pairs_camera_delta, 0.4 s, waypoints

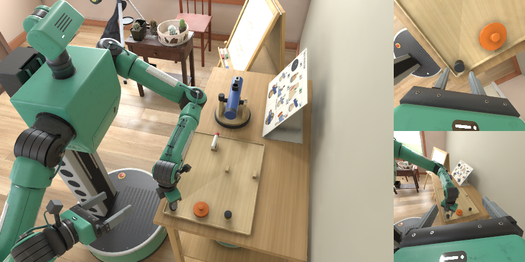R -221 194 763, 64 -36 68, 76 14 -63, 110. L -101 277 1132, 3 66 75, 50 64 -58, 48. Base. Camera 1100, -4 -66 -75

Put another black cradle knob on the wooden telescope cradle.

R: position x=+0 y=+1 z=+0 rotation rx=+0.0 ry=+0.1 rz=+0.0 | L: position x=+4 y=+26 z=+32 rotation rx=-0.2 ry=-0.2 rz=-0.3 | base forward=+0 left=+0 turn_left=+0.0
